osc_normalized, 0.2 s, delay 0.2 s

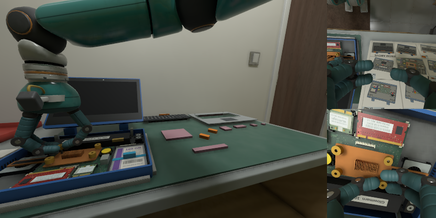R 460 139 30, 0 0 -100, -26 96 0, 4, tips 0 -11 129, 12 7 129, -12 13 131. L 371 342 248, 0 1 -100, 1 100 1, 24, tips 0 22 129, 12 -20 131, -12 -20 130. Base. Camera 188 -24 163, 95 -25 -18, -25 -97 0

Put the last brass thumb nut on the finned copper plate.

[0.000, -0.001, -0.015, 0.000, 0.000, 0.000, 1.00, 0.000, 0.000, 0.000, 0.000, 0.000, 0.000, 0.000, 0.000, 0.000, 0.000, 0.000, 0.000, 0.000, 0.000, 0.000, 0.61, 0.000, 0.000, 0.000, 0.000, 0.000, 0.000, 0.000, 0.000, 0.000, 0.000, 0.000, 0.000]
